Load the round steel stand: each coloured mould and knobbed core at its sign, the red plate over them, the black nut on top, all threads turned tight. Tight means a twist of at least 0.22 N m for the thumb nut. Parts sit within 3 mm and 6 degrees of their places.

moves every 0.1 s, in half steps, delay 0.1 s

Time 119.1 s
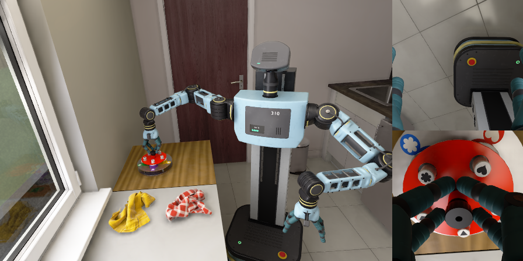C525 R426668562500600500600500492000t518490630i519507629m481522631r481480631e490602602 L587692424500600500409500541112t519566631i519434631m481434631r481566631e662637441

Rt500508497i500489495m500484495r500516495
hold
Rt500499501i500501501m500495499r500505499
Rt500497501i500503501m500496499r500503499
Ri500503501m500496499
hold
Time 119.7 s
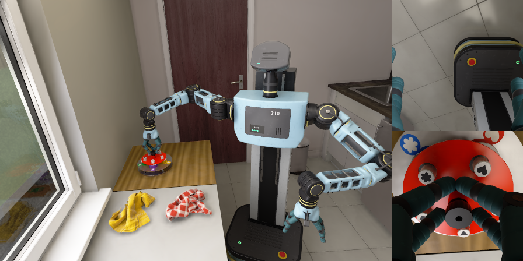C525 R426668562500600500600500492001t518490630i519507629m481522631r481480631e490602602 L587692424500600500409500541112t519566631i519434631m481434631r481566631e662637441

Rt500504499i500495498m500489497r500510497
Rt500508496i500489494m500484494r500516494
Ri500489495
Rt500503499i500496498m500489497r500510497
Rt500497501i500503501m500497499r500503499
hold
Ri500503501m500496499
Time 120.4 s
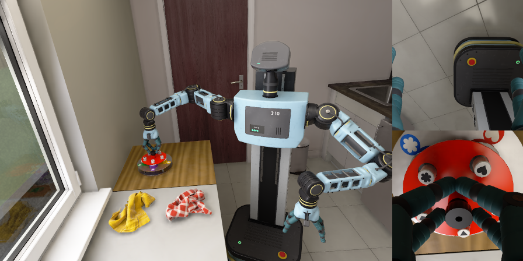C525 R426668562500600500600500492000t518491629i519506628m481522631r481480631e490602602 L587692424500600500409500541112t519566631i519434631m481434631r481566631e662637441

Rt500501500i500498500m500492498r500507498
Rt500506498i500492497m500486496r500513496
Rt500505498i500493497m500487496r500512496
Rt500495500i500504500m500494498r500505498
R501498502500498500500t500485502i500517503m500502500r500496500
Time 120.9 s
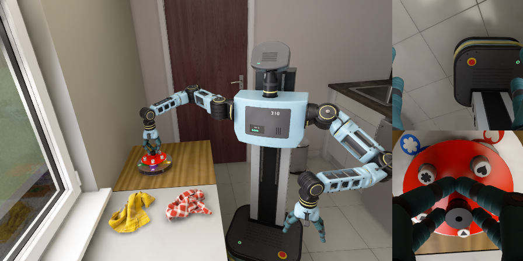C525 R426668562500600500600500492000t518492629i519505628m481522631r481480631e490602602 L587692424500600500409500541112t519566631i519434631m481434631r481566631e662637441

Rt500481502i500522503m500506500r500492500
Rr500492500
R503500501500498500500m500505500
Rm500502500r500498500
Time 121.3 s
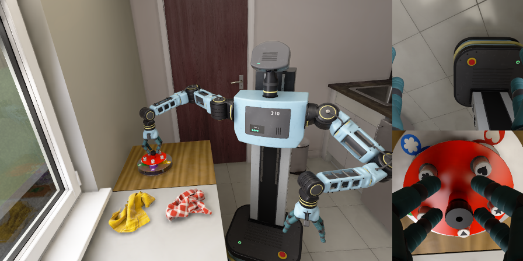C525 R426668562500600500600500492034t518474631i519524631m481527631r481474631e490602602 L587692424500600500409500541112t519566631i519434631m481434631r481566631e662637441

R502498499501496502500
R501498497501494502500e497508499
R500498494500490500500
R501498487500482500500
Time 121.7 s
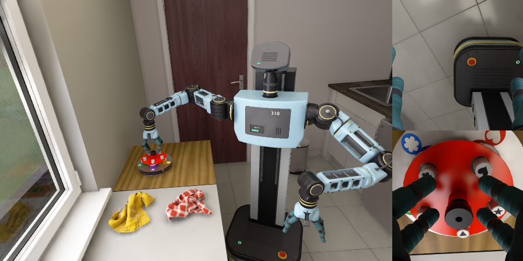C525 R426668561500600500600500495038t518473631i519527631m481528631r481472631e490602602 L587692424500600500409500541112t519566631i519434631m481434631r481566631e662637441

R500498478500468500500
R504498471500454500500
R510498464500442500500
R514498464500442500500
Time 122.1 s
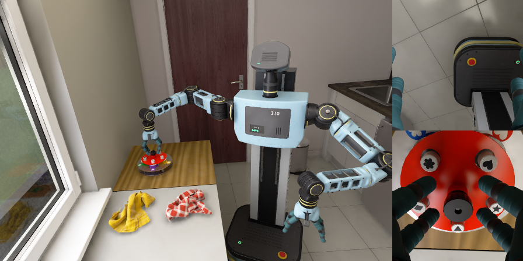C525 R426668558500600500599500514038t518473631i519527631m481528631r481472631e487602601 L587692424500600500409500541112t519566631i519434631m481434631r481566631e662637441

R514498471500450500500
R512498482500466500500
R509498490500480500500
hold
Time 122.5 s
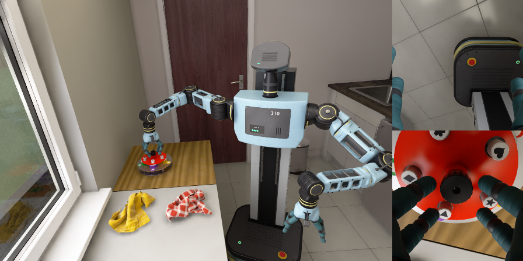C525 R428668553500600501592500540038t518473631i519527631m481528631r481472631e486602600 L587692424500600500409500541112t519566631i519434631m481434631r481566631e662637441

hold
hold
R503500501498502501500t500505500i500495500m500496500r500504500
R503500501498504501500t500512500i500488500m500488500r500511500
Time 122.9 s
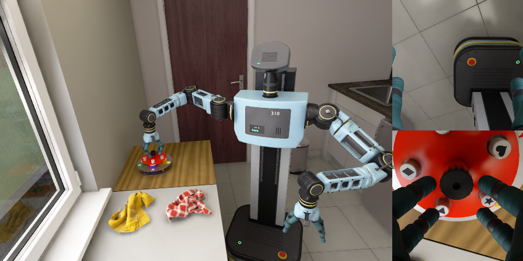C525 R428668552500600500591500542037t518473631i519526631m481527631r481473631e486602600 L587692424500600500409500541112t519566631i519434631m481434631r481566631e662637441

Rt500512500i500488500r500511500
R501498502500510500500t500507500i500488500m500488500r500511500
R498500501500530500500t500507498i500491497m500494498r500506498e497508499
R493502498500558500500t500519492i500473487m500479490r500521490
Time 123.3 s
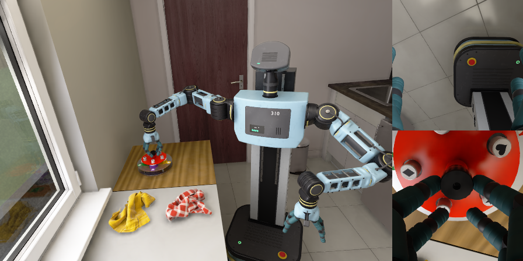C525 R428668552500600500593500536025t518478632i519520633m481515631r481485631e486602600 L587692424500600500409500541112t519566631i519434631m481434631r481566631e662637441

R487504499500594500500t500529484i500460474m500467478r500533478
R483504500500622500500t500532482i500456469m500467476r500533476e483504489
R481504505500638500500m500475481r500525482e486502491
R480504510500646500500t501530484i500457470e492504495
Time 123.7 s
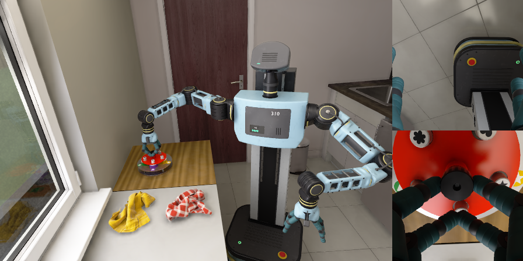C525 R425668552500600500597500476022t518480630i519519631m481505626r481495625e484603599 L587692424500600500409500541112t519566631i519434631m481434631r481566631e662637441

R482504515500648500500e494500496
R484502519500648500500e497504499
R488502524501648502500
R493502526501650502500
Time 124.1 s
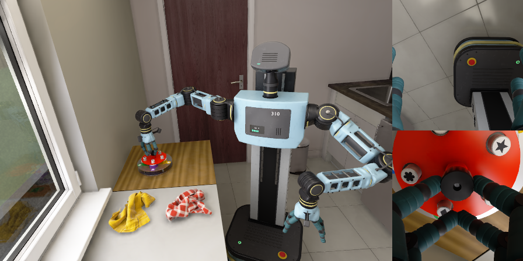C525 R421669554501600500545500411022t519481630i519519631m481505626r481495625e483603598 L587692424500600500409500541112t519566631i519434631m481434631r481566631e662637441

R498502529501650502500
R504502526500650500500e514500509
R510502526500648500500e517502511
R514502525500648500500e517500511
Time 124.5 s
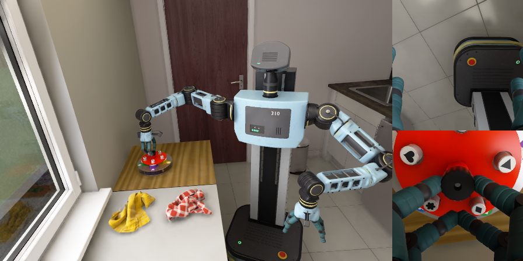C525 R421669558500600500472500404022t519481630i519520631m481505626r481495625e484602599 L588692424500600500409500541112t519566631i519434631m481434631r481566631e662637441

R519502522500648500500e522496513
R522502519500648500500e522498513
R525502514502648499500
R527502509502650499500t499529486
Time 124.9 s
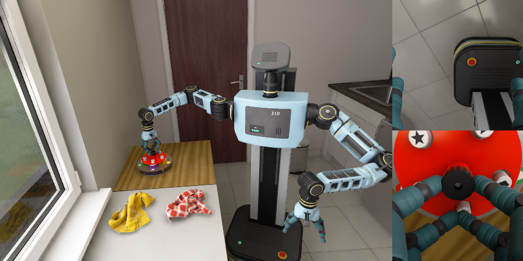C525 R424669561500600499405499468022t519481630i519520631m481505626r481495625e489602602 L588692424500600500409500541112t519566631i519434631m481434631r481566631e662637441

R527502502502650499500
R527502498499650498500e513496506
R526502494499648498500e510500505
R524502489499648498500e511502506
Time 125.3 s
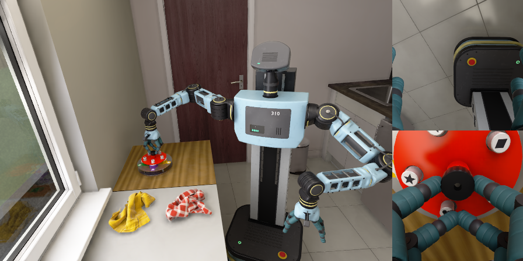C525 R428669561499600500414500551022t519481630i519519631m481505626r481495625e491601603 L588693424500600500409500541112t519566631i519434631m481434631r481566631e662638441

R520502486499648498500e503498501
R516502481500648500500e497498499
R511502479500650500500e495498498
R505502479499646498500e490500495
